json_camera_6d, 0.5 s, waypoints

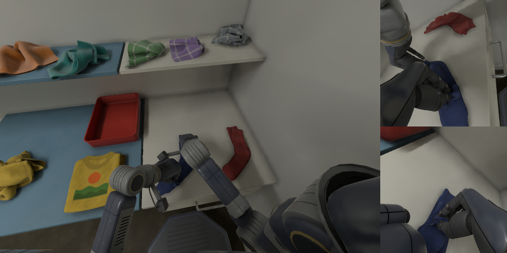R -21 113 656, 0 59 81, -19 -80 58, 0, tips 14 37 124, 22 50 126, 4 49 126, -13 47 121, -28 50 110. L -65 208 580, 2 60 80, -72 56 -41, 0, tips 15 -39 124, 22 -51 126, 3 -49 126, -12 -47 122, -28 -50 110. Base. Head -10 52. Camera 1365, 0 -61 -79
{"right": {"position": [-0.021, 0.113, 0.656], "rotation": [-0.982, 0.151, -0.112, -0.188, -0.796, 0.576], "gripper": 0.000, "thumb": [0.014, 0.037, 0.124], "index": [0.022, 0.050, 0.126], "middle": [0.004, 0.049, 0.126], "ring": [-0.013, 0.047, 0.121], "little": [-0.028, 0.050, 0.110]}, "left": {"position": [-0.065, 0.208, 0.580], "rotation": [0.691, 0.570, -0.444, -0.722, 0.560, -0.405], "gripper": 0.000, "thumb": [0.015, -0.039, 0.124], "index": [0.022, -0.051, 0.126], "middle": [0.003, -0.049, 0.126], "ring": [-0.012, -0.047, 0.122], "little": [-0.028, -0.050, 0.110]}, "base": [0.000, 0.000, 0.000], "head": [-0.174, 0.906]}

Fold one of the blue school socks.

{"right": {"position": [-0.022, 0.107, 0.661], "rotation": [-0.982, 0.151, -0.112, -0.188, -0.796, 0.575], "gripper": 0.079, "thumb": [0.015, -0.004, 0.122], "index": [0.020, 0.095, 0.123], "middle": [0.005, 0.095, 0.124], "ring": [-0.012, 0.085, 0.122], "little": [-0.028, 0.089, 0.109]}, "left": {"position": [-0.072, 0.214, 0.577], "rotation": [0.691, 0.569, -0.446, -0.722, 0.557, -0.410], "gripper": 0.075, "thumb": [0.015, -0.004, 0.124], "index": [0.021, -0.096, 0.123], "middle": [0.006, -0.095, 0.123], "ring": [-0.013, -0.087, 0.122], "little": [-0.030, -0.088, 0.109]}, "base": [0.000, 0.000, 0.000], "head": [-0.174, 0.906]}
